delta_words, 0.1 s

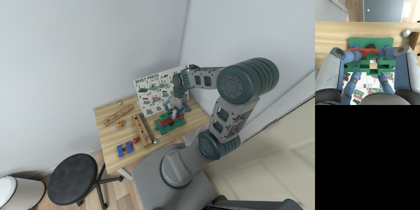R 115 627 438, 0 100 0, -95 0 30, 66, tips 0 -33 157, 47 0 157, 0 52 157, -36 0 157. Base. Head -28 52. Camera 794, 0 79 62, 100 0 0

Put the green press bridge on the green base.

R down 4 tipaway 0 close 15t500519492i468499489m497466490r531499486 B500500500 E501500
